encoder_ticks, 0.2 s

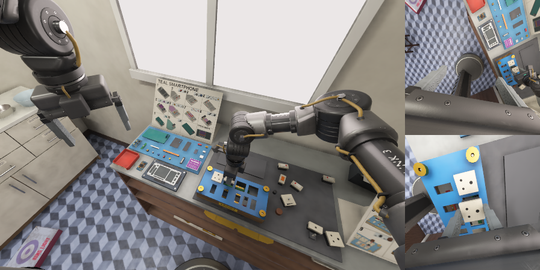R joints 86 11 -113 93 -66 -5 -78, 488 -95 903, -1 0 -100, 94 -33 0, 46. L joints 145 39 -115 131 -71 39 -152, 381 260 1266, 0 0 -100, 48 -88 0, 110. Torso joints 838. Base. Camera 131 5 1535, 69 4 -72, 6 -100 0
3028,2170,757,3111,1295,1992,1161,46,3703,2493,739,3541,1236,2497,315,110,838,0,0,2048

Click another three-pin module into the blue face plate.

3018,2168,753,3105,1302,1983,1157,38,3704,2495,739,3542,1236,2496,315,110,838,0,0,2048
